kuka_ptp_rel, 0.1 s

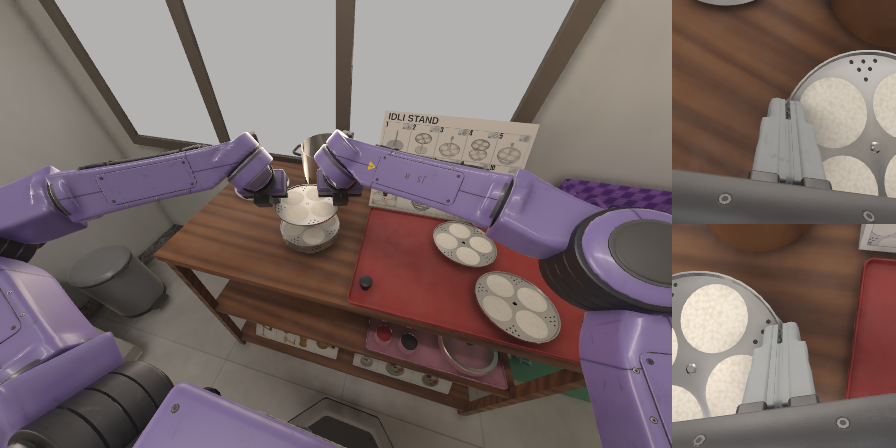R joints 116 -3 80 73 65 80 38, 567 152 929, 54 19 -82, 33 -94 0, 2. L joints 144 67 52 123 51 93 44, 516 305 930, 56 19 -81, 32 -95 1, 2. Torso joints 568. Base. Head 17 45. Camera 128 24 1286, 68 21 -71, 29 -96 0

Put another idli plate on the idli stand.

R: PTP_REL {A1 -0.49, A2 0.07, A3 -0.31, A4 0.47, A5 -0.42, A6 -0.48, A7 0.71}
R: GRIP(0.0)
L: PTP_REL {A1 -0.52, A2 0.23, A3 -0.31, A4 0.35, A5 -0.53, A6 -0.56, A7 0.62}
L: GRIP(0.0)
